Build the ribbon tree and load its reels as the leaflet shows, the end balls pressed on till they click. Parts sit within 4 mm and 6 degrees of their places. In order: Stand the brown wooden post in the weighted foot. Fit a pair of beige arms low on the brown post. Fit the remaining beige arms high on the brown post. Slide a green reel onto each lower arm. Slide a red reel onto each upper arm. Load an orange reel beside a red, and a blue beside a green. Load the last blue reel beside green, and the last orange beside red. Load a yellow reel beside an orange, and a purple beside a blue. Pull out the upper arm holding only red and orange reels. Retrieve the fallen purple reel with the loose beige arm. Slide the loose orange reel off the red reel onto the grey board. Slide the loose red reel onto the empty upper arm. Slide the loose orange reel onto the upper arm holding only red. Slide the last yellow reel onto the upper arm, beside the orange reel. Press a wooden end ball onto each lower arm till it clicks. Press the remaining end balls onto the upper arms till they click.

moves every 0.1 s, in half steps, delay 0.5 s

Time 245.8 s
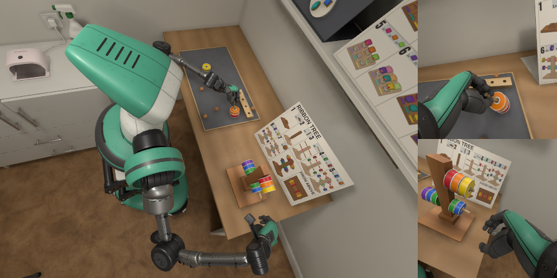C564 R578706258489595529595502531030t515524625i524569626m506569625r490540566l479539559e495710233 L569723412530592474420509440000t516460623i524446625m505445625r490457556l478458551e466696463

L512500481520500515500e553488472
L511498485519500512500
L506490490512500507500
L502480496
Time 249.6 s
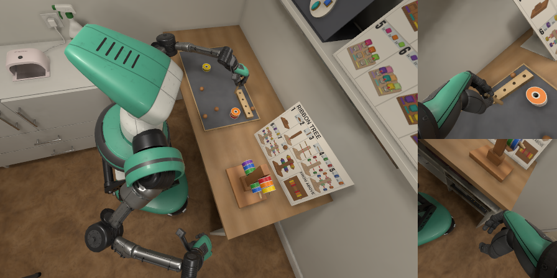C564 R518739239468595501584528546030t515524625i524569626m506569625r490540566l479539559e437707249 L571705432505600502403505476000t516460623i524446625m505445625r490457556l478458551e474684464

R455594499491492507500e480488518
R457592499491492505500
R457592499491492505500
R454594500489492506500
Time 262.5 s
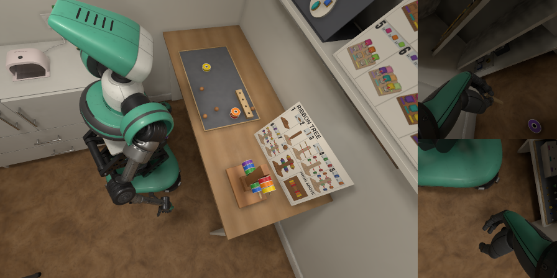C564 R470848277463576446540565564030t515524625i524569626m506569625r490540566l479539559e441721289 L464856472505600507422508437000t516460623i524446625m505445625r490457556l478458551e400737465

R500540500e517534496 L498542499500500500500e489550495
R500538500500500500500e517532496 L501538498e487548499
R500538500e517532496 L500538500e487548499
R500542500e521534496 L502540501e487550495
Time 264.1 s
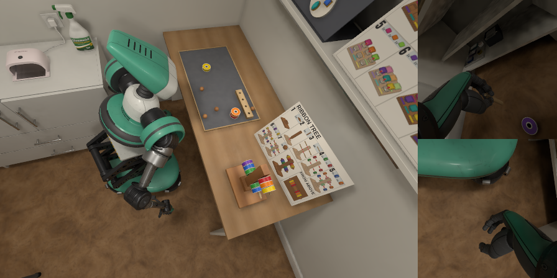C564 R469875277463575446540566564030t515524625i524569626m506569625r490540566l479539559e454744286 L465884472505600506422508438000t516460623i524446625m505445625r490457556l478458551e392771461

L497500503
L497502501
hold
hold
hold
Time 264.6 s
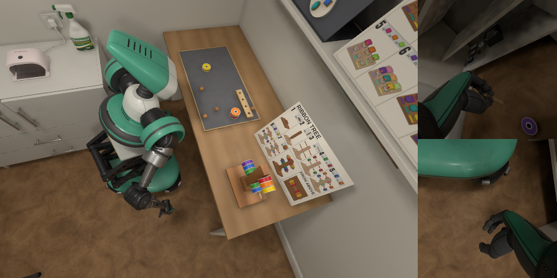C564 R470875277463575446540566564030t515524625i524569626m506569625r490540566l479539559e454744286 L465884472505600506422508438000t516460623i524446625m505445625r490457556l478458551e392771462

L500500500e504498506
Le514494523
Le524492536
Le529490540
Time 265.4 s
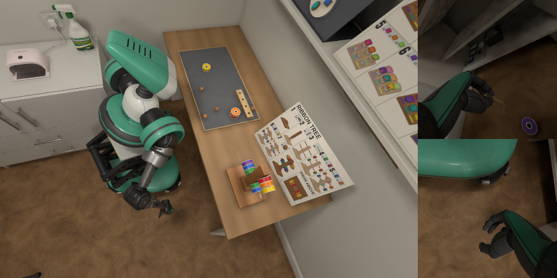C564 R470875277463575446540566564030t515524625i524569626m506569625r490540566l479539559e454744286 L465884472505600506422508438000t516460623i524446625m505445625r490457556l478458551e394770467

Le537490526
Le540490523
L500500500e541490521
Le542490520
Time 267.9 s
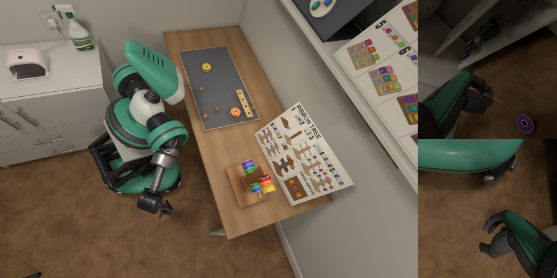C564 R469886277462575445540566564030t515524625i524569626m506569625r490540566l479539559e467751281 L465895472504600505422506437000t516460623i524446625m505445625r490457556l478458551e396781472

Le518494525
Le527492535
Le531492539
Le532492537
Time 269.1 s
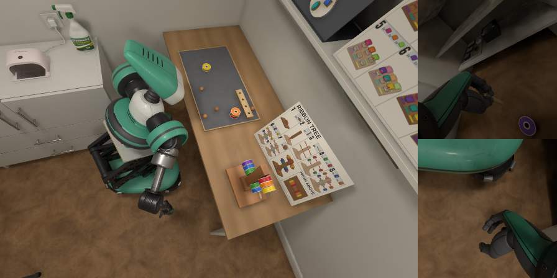C564 R470886277463575446540566564030t515524625i524569626m506569625r490540566l479539559e468751281 L465894472506600506422508437000t516460623i524446625m505445625r490457556l478458551e403778481

L502500501e538494512
Le521496507
hold
hold
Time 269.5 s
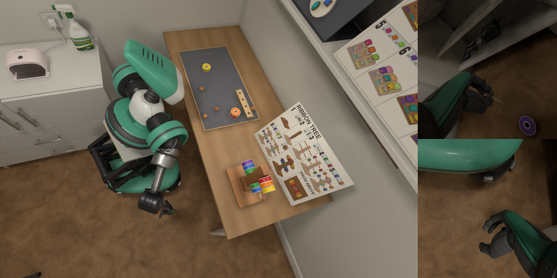C564 R470886277463575446540566564030t515524625i524569626m506569625r490540566l479539559e468751281 L465894472506600506422508437000t516460623i524446625m505445625r490457556l478458551e412776486

L497510492499506502500
L490522483498514504500
L485534474497524507500
L483542469496530509500
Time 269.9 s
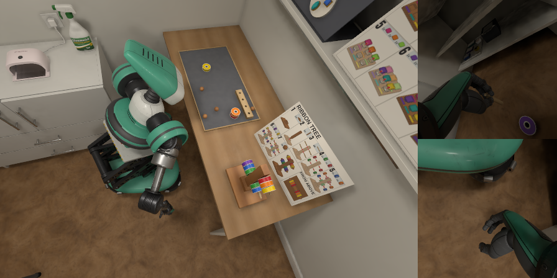C564 R470886277463575446540566564030t515524625i524569626m506569625r490540566l479539559e468751281 L465894472506600506422508437000t516460623i524446625m505445625r490457556l478458551e419775489

L480546464496530509500
L480546464497528507500
L486542472498522506500
L490538483498516504500
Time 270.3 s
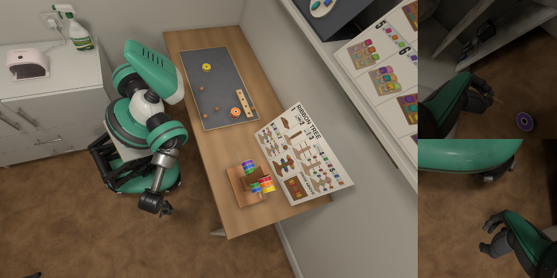C564 R470886277463575446540566564030t515524625i524569626m506569625r490540566l479539559e468751281 L463897470504600505418506443000t516460623i524446625m505445625r490457556l478458551e420776488

L493534491497508501500
L493532495
L496530498500500500500
L496526498
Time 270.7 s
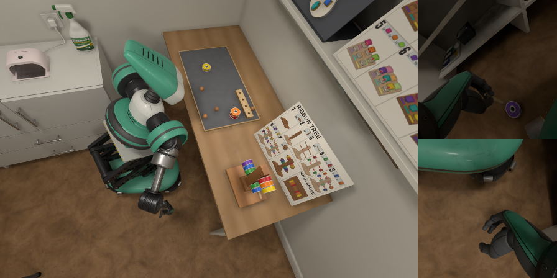C564 R470886277463575446540566564030t515524625i524569626m506569625r490540566l479539559e468751281 L459908462498600502407499462000t516460623i524446625m505445625r490457556l478458551e422781482

L498516499
hold
hold
hold
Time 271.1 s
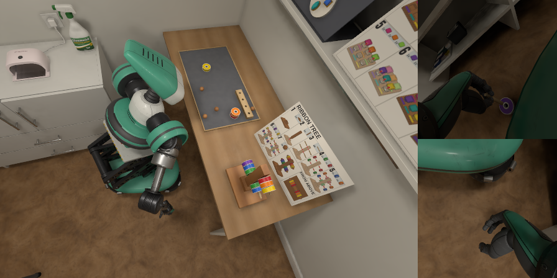C564 R470886277463575446540566564030t515524625i524569626m506569625r490540566l479539559e468751281 L458915460497600501406498467000t516460623i524446625m505445625r490457556l478458551e424786475

hold
hold
hold
hold
hold
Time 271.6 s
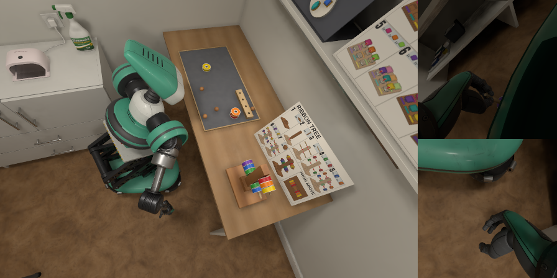C564 R469886277463575446540566564030t515524625i524569626m506569625r490540566l479539559e468751281 L457918460497600501406498467000t516460623i524446625m505445625r490457556l478458551e425789470

L498496506500494500500
L496492514500488500500
L493486523499480502500
L490484528499472502500
L490486530500468500500
L490488528500466500500
L490492528500466500500
L491498527500466500500
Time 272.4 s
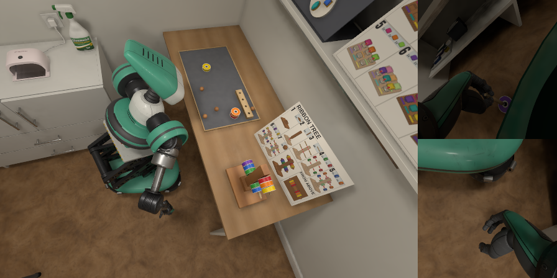C564 R470886277463575446540566564030t515524625i524569626m506569625r490540566l479539559e468751281 L457918461497600501407498463000t516460623i524446625m505445625r490457556l478458551e424788471

L493504523500466500500
L493506523502466501500
L493506521502466501500
L493506521500466500500
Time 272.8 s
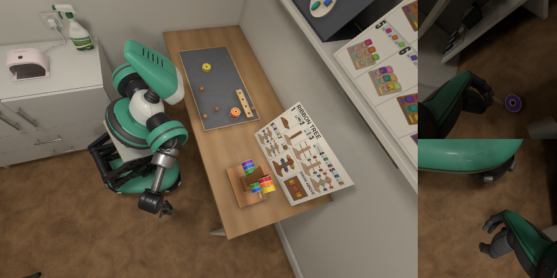C564 R469886277463575446540566564030t515524625i524569626m506569625r490540566l479539559e468751281 L455914468497600500418497443000t516460623i524446625m505445625r490457556l478458551e421786475

L493506521500466500500
L493506523500468500500
L493506521500468500500e512504492
L493504521499470502500
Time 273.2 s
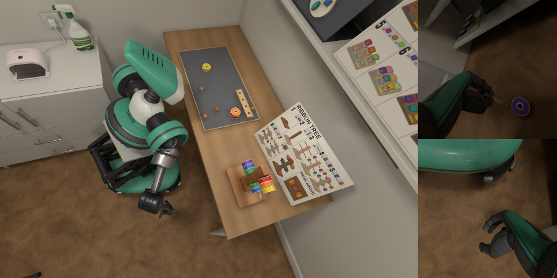C564 R470886277463575446540566564030t515524625i524569626m506569625r490540566l479539559e468751281 L453915473497600499436497424000t516460623i524446625m505445625r490457556l478458551e419786473

L496504514499478502500
L496502509502486501500
L498500504502492501500
hold
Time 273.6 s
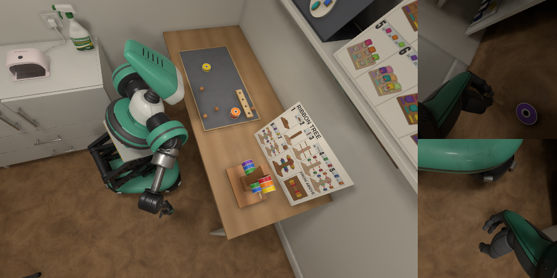C564 R470886277463575446540566564030t515524625i524569626m506569625r490540566l479539559e468751281 L451916478497600498457497410000t516460623i524446625m505445625r490457556l478458551e420788471

L500500500
hold
B499500499
B494500490
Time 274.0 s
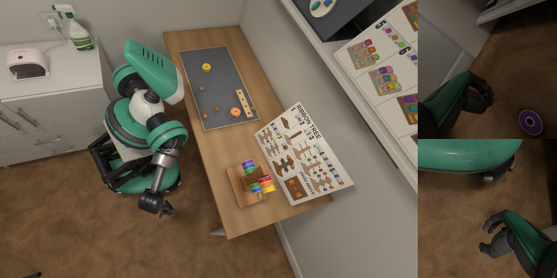C564 R469886277463575446540566564030t515524625i524569626m506569625r490540566l479539559e468751281 L450917481497600497473497404000t516460623i524446625m505445625r490457556l478458551e421789469

B484501474
B474502457
B467503445
B464503440
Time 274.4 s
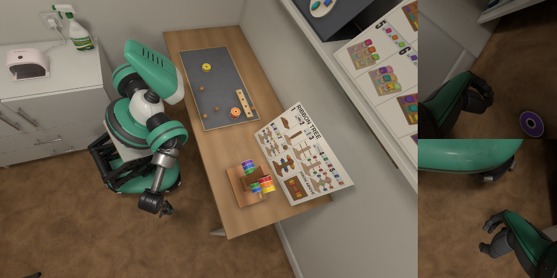C564 R469886277463575446540566564030t515524625i524569626m506569625r490540566l479539559e468751281 L450917481497600498475497403000t516460623i524446625m505445625r490457556l478458551e422789469

B464503441
B469502448
B478502462
B489501480
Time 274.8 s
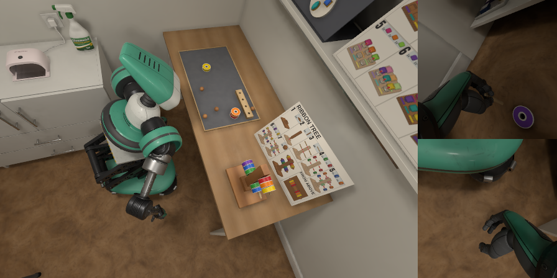C564 R453886269458575449546566559030t515524625i524569626m506569625r490540566l479539559e456751275 L453917474497600498465497406000t516460623i524446625m505445625r490457556l478458551e423789466

hold
hold
hold
hold
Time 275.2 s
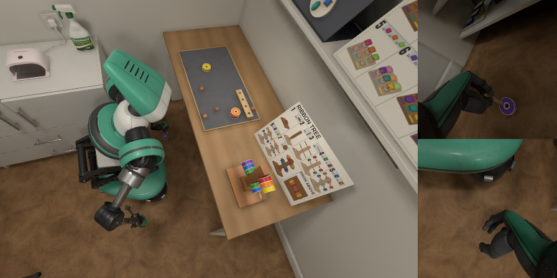C564 R423886259450575457555566551030t515524625i524569626m506569625r490540566l479539559e426751264 L457917462497600499451497413000t516460623i524446625m505445625r490457556l478458551e426789458

hold
hold
hold
L500502500
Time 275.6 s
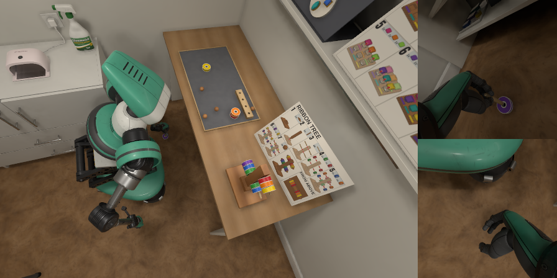C564 R419886259449575458556566550030t515524625i524569626m506569625r490540566l479539559e419751263 L457917461496600498449497414000t516460623i524446625m505445625r490457556l478458551e427789457

L498506499
L496510498501500498500
L496510498
L498510499
L498508499503500499500
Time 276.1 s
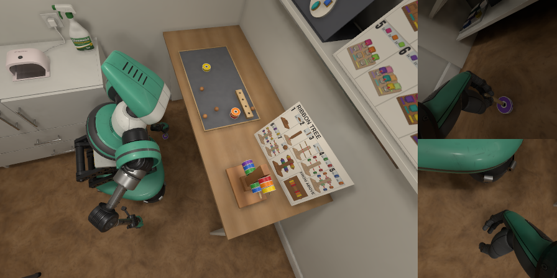C564 R419886259449575458556566550030t515524625i524569626m506569625r490540566l479539559e419751263 L457917461496600499449497414000t516460623i524446625m505445625r490457556l478458551e426789457

L498508499
L499506497
L500506500
L500506500
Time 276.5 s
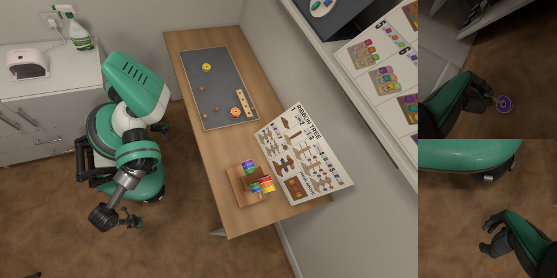C564 R419886259449575458556566550030t515524625i524569626m506569625r490540566l479539559e419751263 L457919461497600499449498414000t516460623i524446625m505445625r490457556l478458551e427790454

L500504500
L499504502
L500504500
L501504498
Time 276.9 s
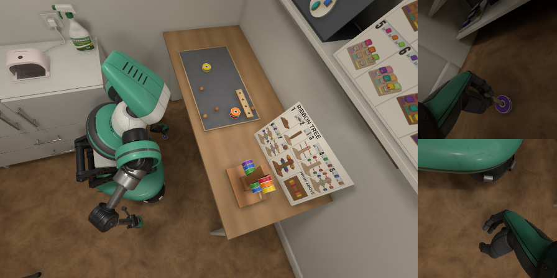C564 R419886259449575458556566550030t515524625i524569626m506569625r490540566l479539559e419751263 L456921460498600500449499414000t516460623i524446625m505445625r490457556l478458551e427792450

L500506500
L500506500
L500506500
L500506500
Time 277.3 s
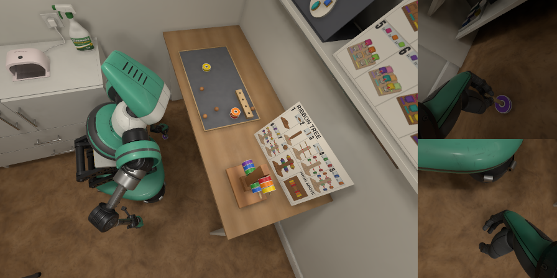C564 R419886259449575458556566550030t515524625i524569626m506569625r490540566l479539559e419751263 L456922461497600500449499414000t516460623i524446625m505445625r490457556l478458551e428792447

L501508498
Le508508438
Le506504455
hold
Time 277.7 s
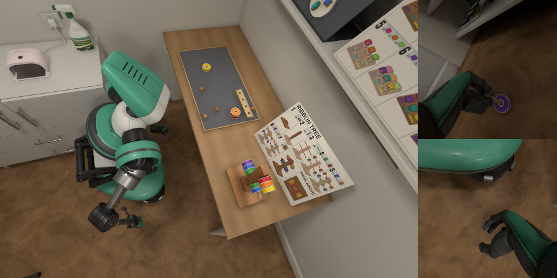C564 R419886259449575458556566550030t515524625i524569626m506569625r490540566l479539559e419751263 L456924460497600500449499414000t516460623i524446625m505445625r490457556l478458551e428793443

hold
hold
hold
hold
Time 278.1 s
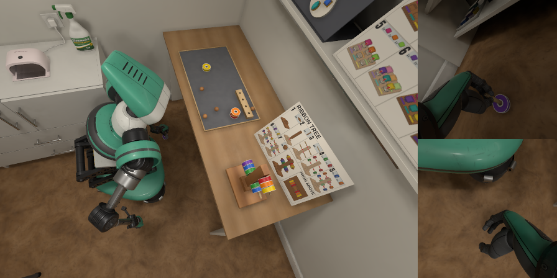C564 R419886259449575458556566550030t515524625i524569626m506569625r490540566l479539559e419751263 L456925460497600500449498414000t516460623i524446625m505445625r490457556l478458551e430795434

L493502501497498501500e492498534
L487500501495498502500e486494564
L485498505495500502500e486492559
L486498503495500502500e488494540
L486498503494498504500e490494530
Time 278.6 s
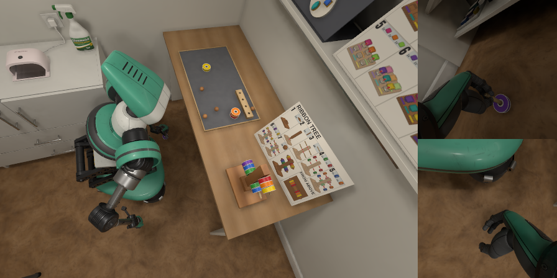C564 R419886259449575458556566550030t515524625i524569626m506569625r490540566l479539559e419751263 L456925460497600500449499414000t516460623i524446625m505445625r490457556l478458551e430795431

L485498505494500504500e491494527
L486498503495500502500e492496520
L485500500495498502500e492496518
L484500502496498505500
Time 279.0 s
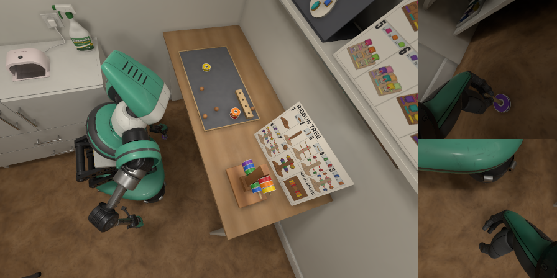C564 R419886259449575458556566550030t515524625i524569626m506569625r490540566l479539559e419751263 L454925461496600497449495414000t516460623i524446625m505445625r490457556l478458551e428794441

L486500503496500505500
L483500504496500505500
L481500503496500505500
L480500500494498504500
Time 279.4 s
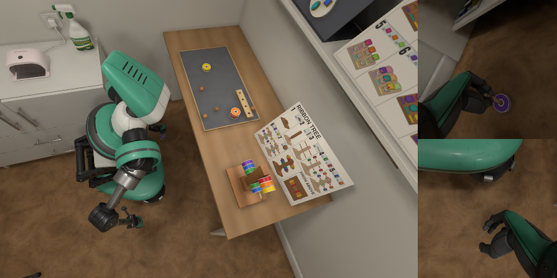C564 R419886259449575458556566550030t515524625i524569626m506569625r490540566l479539559e419751263 L450925461494600493450491414000t516460623i524446625m505445625r490457556l478458551e426793446

L480500502494498504500
L478500502496500505500
L475500503496500505500
L475500503495498507500
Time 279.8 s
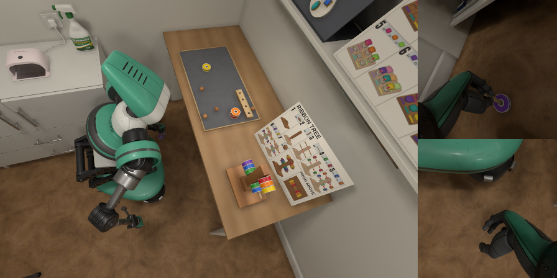C564 R419886259449575458556566550030t515524625i524569626m506569625r490540566l479539559e419751263 L447925461491599490451486414000t516460623i524446625m505445625r490457556l478458551e425792449

L478500502493498506500
L478500502496500505500
L475500503496500505500
L477502499495498507500
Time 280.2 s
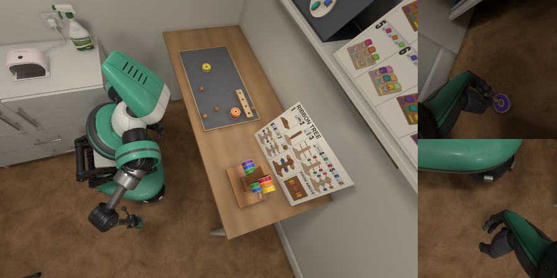C564 R419886259449575458556566550030t515524625i524569626m506569625r490540566l479539559e419751263 L442925461488598486452482414000t516460623i524446625m505445625r490457556l478458551e423791452

L478502502495498507500
L478502502495500507500
L476502501495500507500
L476502501496500505500
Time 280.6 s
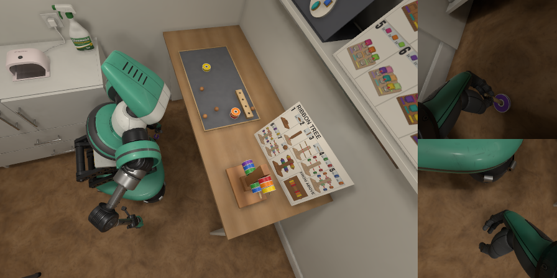C564 R419886259449575458556566550030t515524625i524569626m506569625r490540566l479539559e419751263 L437925462484597483454477414000t516460623i524446625m505445625r490457556l478458551e421790454

L478502500496498505500
L487500499
L494502500
hold
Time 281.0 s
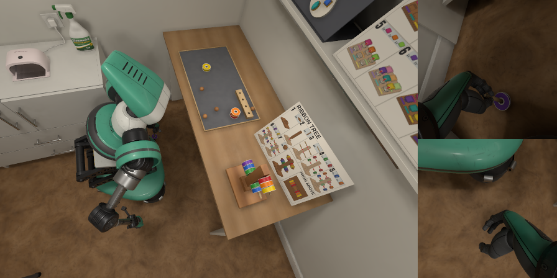C564 R419886259449575458556566550030t515524625i524569626m506569625r490540566l479539559e419751263 L432925462480596479456472415000t516460623i524446625m505445625r490457556l478458551e419789456

L500500500
hold
hold
hold
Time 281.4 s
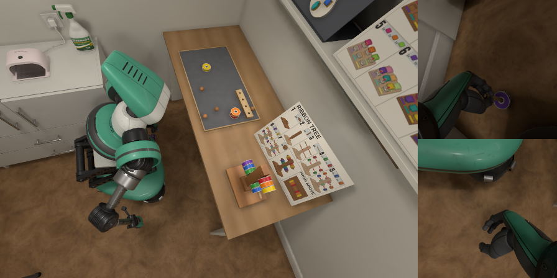C564 R419886259449575458556566550030t515524625i524569626m506569625r490540566l479539559e419751263 L428925462478595476457469415000t516460623i524447625m505445625r490457556l478458551e418789457

L500498500
hold
L500496500
L500494500
hold
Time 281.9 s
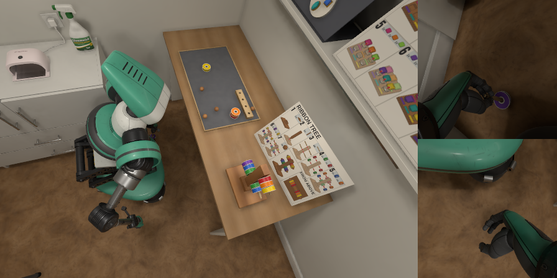C564 R419886259449575458556566550030t515524625i524569626m506569625r490540566l479539559e419751263 L428925462478595476457469415000t516460623i524447625m505445625r490457556l478458551e418789457

hold
hold
hold
hold
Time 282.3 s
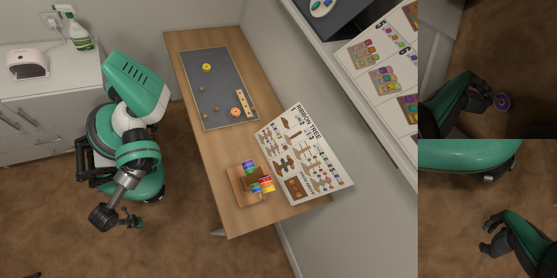C564 R419886259449575458556566550030t515524625i524569626m506569625r490540566l479539559e419751263 L428925462477595476457469415000t516459623i524446625m505445625r490457556l478458551e418789457

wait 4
L499500497
hold
hold
hold
L504500502505500498500
L507498503510498496500
L509496504514496493500
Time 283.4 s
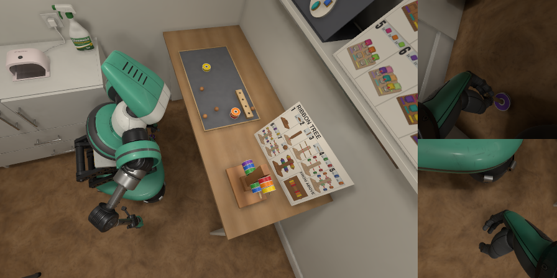C564 R419886259449575458556566550030t515524625i524569626m506569625r490540566l479539559e419751263 L428925461477594476457469415000t516459623i524446625m505445625r490457556l478458551e418788458

L513496505516496492500
L515498506518496492500
L515500506516496492500
L512500507515496491500
L514498508514496493500
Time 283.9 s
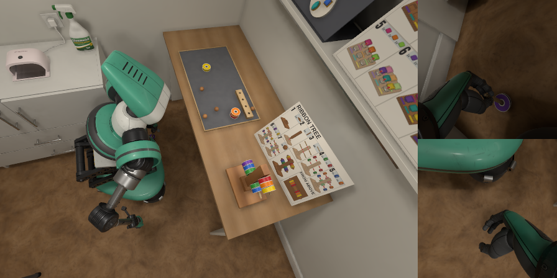C564 R419886259449575458556566550030t515524625i524569626m506569625r490540566l479539559e419751263 L429925462479596480457472414000t516459623i524446625m505445625r490457556l478458551e418789457

L514498508513496495500
L512498507510498496500
hold
L502500501
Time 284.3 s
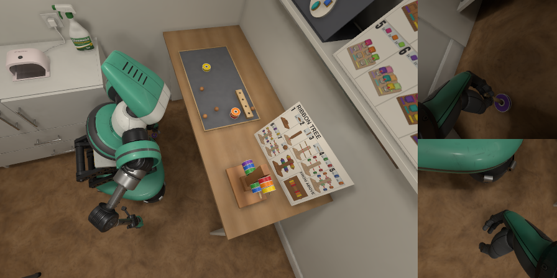C564 R419886259449575458556566550030t515524625i524569626m506569625r490540566l479539559e419751263 L432924464485598491459486410000t516459623i524446625m505445625r490457556l478458551e418791453

hold
hold
hold
L500500500
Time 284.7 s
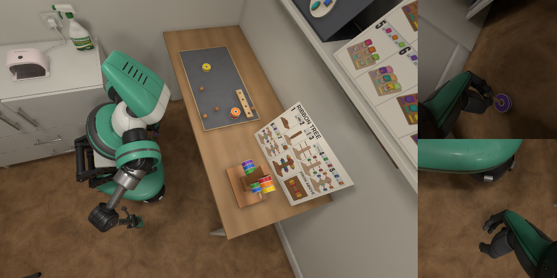C564 R419886259449575458556566550030t515524625i524569626m506569625r490540566l479539559e419751263 L435924466489599500461496408000t516459623i524446625m505445625r490457556l478458551e419792448

L500502500
L500502500
L500504500
hold
L500502500
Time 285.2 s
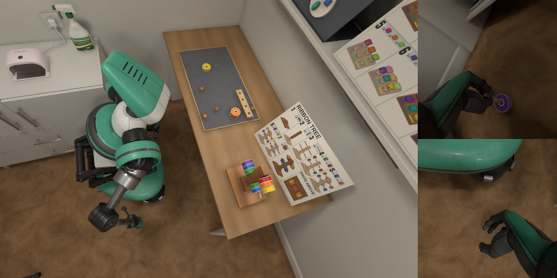C564 R419886259449575458556566550030t515524625i524569626m506569625r490540566l479539559e419751263 L435924466490599501461496408000t516459623i524446625m505445625r490457556l478458551e420793447

L500502500
L500504500
hold
L500502500
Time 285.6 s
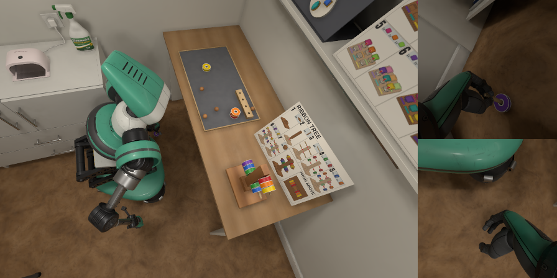C564 R419886259449575458556566550030t515524625i524569626m506569625r490540566l479539559e419751263 L435925466490599500461496408000t516459623i524446625m505445625r490457556l478458551e420793445

L500504500
hold
L500502500
L502502501e514506452
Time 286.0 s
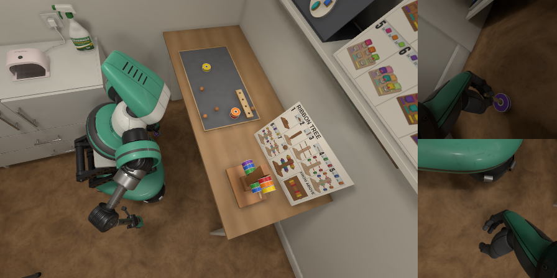C564 R419886259449575458556566550030t515524625i524569626m506569625r490540566l479539559e419751263 L435926466490599500461496408000t516459623i524446625m505445625r490457556l478458551e421794443

Le513506447
hold
hold
hold
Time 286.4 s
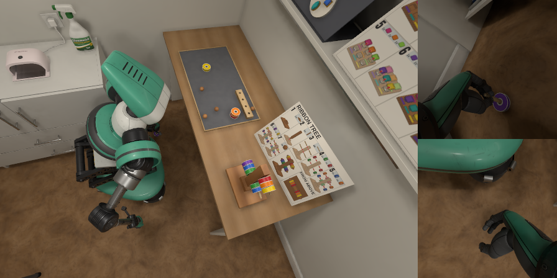C564 R419886259449575458556566550030t515524625i524569626m506569625r490540566l479539559e419751263 L435926466490599500461496408000t516459623i524446625m505445625r490457556l478458551e422794440

hold
hold
hold
hold
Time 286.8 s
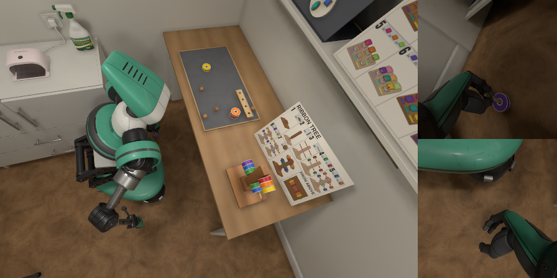C564 R419886259449575458556566550030t515524625i524569626m506569625r490540566l479539559e419751263 L435927466490599500461496408000t516459623i524446625m505445625r490457556l478458551e424795432

hold
L497502501497500501500e494498530
L497502503494500504500e491492559
L498500506493500506500e491490559
L498500506492500508500
L498500506492500508500
L496498505491500507500
L496498505491500505500
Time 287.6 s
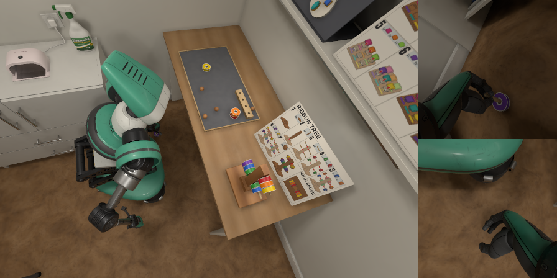C564 R419886259449575458556566550030t515524625i524569626m506569625r490540566l479539559e419751263 L435927466489599500461496408000t516459623i524446625m505445625r490457556l478458551e424795434

L495500507493502506500
L494500504493504506500
L491498505493502506500
L489498506492502508500
